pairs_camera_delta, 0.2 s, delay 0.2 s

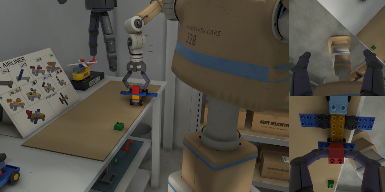R -38 -28 1285, -1 93 36, 99 6 -15, 25, tips 0 -22 127, 0 20 128. L -92 -86 578, 0 93 36, -42 -33 85, 126, tips 0 75 146, 0 -74 147. Base. Camera 1326, 0 -93 -36

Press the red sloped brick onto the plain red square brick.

R: position x=+0 y=-2 z=+0 grip=-15 thumb thumb_x=+0 thumb_y=+16 thumb_z=-6 index index_x=+0 index_y=-26 index_z=-14 | L: position x=-1 y=-1 z=+1 | base forward=+0 left=+0 turn_left=+0.0
